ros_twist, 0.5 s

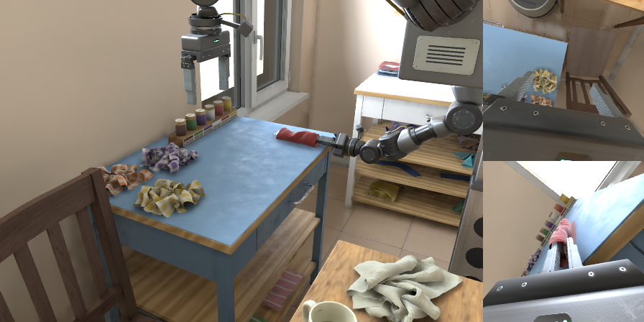R 462 -256 784, 100 -6 0, -4 -74 -67, 15. L 468 427 1137, 0 0 -100, 0 100 0, 110. Base. Camera -41 1144 1385, 46 -78 -43, -86 -51 -1

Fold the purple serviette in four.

right_twist: {linear: {x: -0.028, y: 0.002, z: 0.002}, angular: {x: 0.00, y: 0.00, z: 0.00}}
right_gripper: {position: 0.015}
left_twist: {linear: {x: 0.000, y: 0.000, z: 0.000}, angular: {x: 0.00, y: 0.00, z: 0.00}}
left_gripper: {position: 0.110}
cmd_vel: {linear: {x: 0.000, y: 0.000}, angular: {z: 0.000}}
